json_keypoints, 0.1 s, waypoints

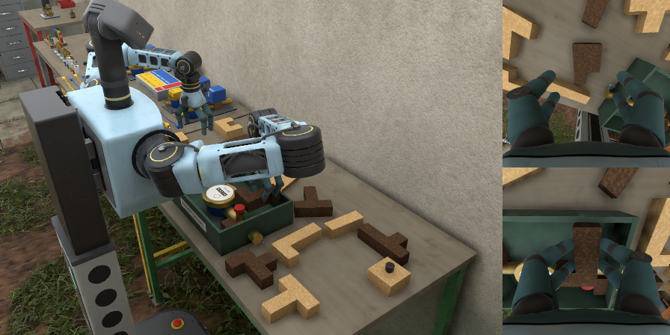R 385 -121 902, -1 0 -100, 2 -100 0, 31, tips 19 -22 130, 19 25 131, -19 24 131, -19 -23 131. L 365 264 961, 0 0 -100, 41 -91 0, 84, tips 19 50 131, 19 -50 131, -19 -50 132, -19 50 131. Base. Camera -221 -1021 1660, 45 72 -53, 84 -55 -3
{"right": {"points": [386.6, -121.2, 1021.8, 384.9, -96.0, 901.7, 385.9, -146.9, 901.8], "thumb": [18.6, -22.5, 130.5], "index": [18.6, 24.7, 130.7], "middle": [-18.6, 24.2, 130.8], "ring": [-18.6, -23.1, 130.7]}, "left": {"points": [365.2, 263.9, 1080.6, 386.7, 216.5, 960.6, 343.9, 311.6, 960.7], "thumb": [18.6, 50.1, 131.2], "index": [18.6, -50.3, 131.1], "middle": [-18.6, -50.1, 131.5], "ring": [-18.6, 50.5, 131.0]}, "base": [0.0, 0.0, 0.000]}

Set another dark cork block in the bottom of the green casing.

{"right": {"points": [384.3, -122.1, 988.4, 384.3, -104.0, 868.4, 384.6, -140.1, 868.4], "thumb": [18.6, -9.4, 126.5], "index": [18.6, 3.7, 123.7], "middle": [-18.6, 2.7, 123.7], "ring": [-18.6, -4.0, 124.6]}, "left": {"points": [365.2, 263.6, 1080.6, 386.7, 216.4, 960.6, 343.9, 311.3, 960.7], "thumb": [18.6, 50.3, 131.2], "index": [18.6, -50.9, 131.5], "middle": [-18.6, -50.4, 131.5], "ring": [-18.6, 50.3, 131.5]}, "base": [0.5, 0.0, -0.001]}
